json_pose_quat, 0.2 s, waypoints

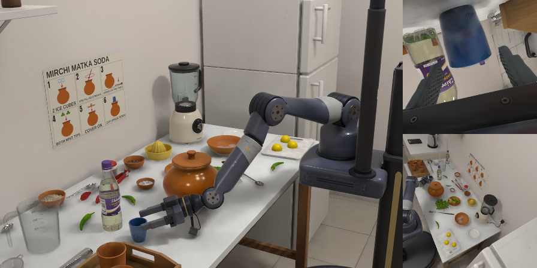R 492 661 67, 75 62 -22, -64 77 0, 75. Base. Camera -329 1737 817, 46 -82 -33, -87 -48 -3
{"arm": {"position": [0.492, 0.661, 0.067], "rotation": [0.588, -0.263, 0.735, 0.213], "gripper": 0.075}, "base": [0.000, 0.000, 0.000]}

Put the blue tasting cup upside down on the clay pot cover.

{"arm": {"position": [0.501, 0.669, 0.045], "rotation": [0.588, -0.263, 0.735, 0.214]}}
